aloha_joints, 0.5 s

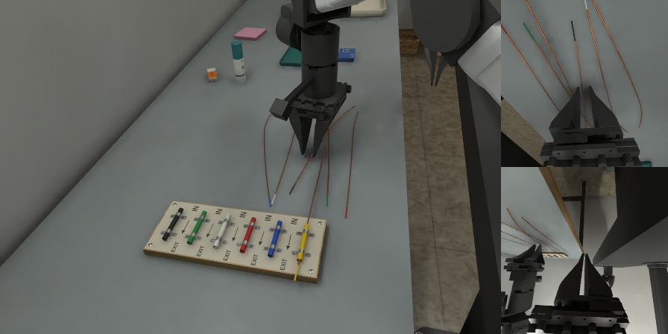R joints 6 -23 151 41 43 -74, 223 -184 880, 4 74 -67, -100 8 3, 4. L joints 46 58 54 67 90 -52, 413 -13 818, 1 -1 -100, 99 -14 1, 18. Camera 290 520 1214, 32 -72 -61, -94 -33 -10
[0.800, 1.018, 0.938, 1.172, 1.574, -0.914, 0.24, 0.111, -0.398, 2.635, 0.722, 0.744, -1.284, 0.05]

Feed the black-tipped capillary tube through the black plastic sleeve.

[0.799, 1.027, 0.944, 1.164, 1.574, -0.922, 0.24, 0.111, -0.398, 2.635, 0.722, 0.744, -1.284, 0.05]
